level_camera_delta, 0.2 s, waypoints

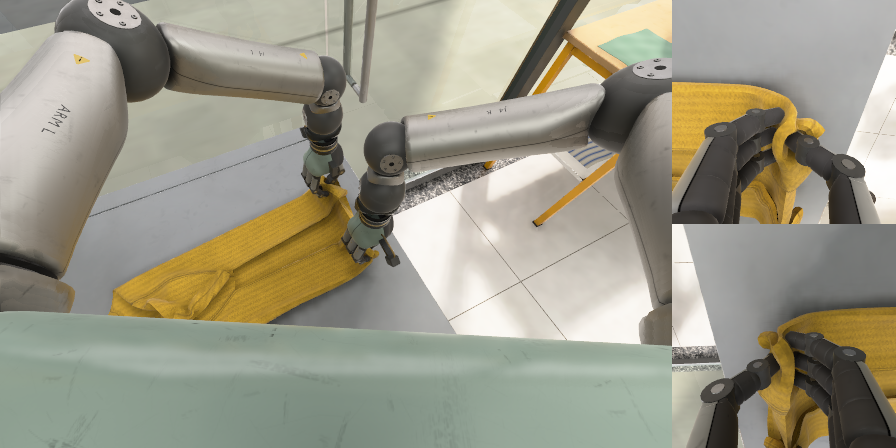R 68 641 276, -2 100 -1, -88 -2 -47, 6, tips 0 -11 143, 23 10 145, 0 13 146, -23 10 145. L -30 643 453, -2 100 0, 88 2 48, 4, tips 0 9 142, 23 -8 145, 0 -13 147, -23 -8 145. Base. Head 3 62. Camera 713, 0 89 47, 100 0 0

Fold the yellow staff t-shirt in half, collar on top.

R488479492500500501494t500507497i500498500m500494498r500497499 L488480492500500501496t500494497i500502499m500507497r500502499 B500500500
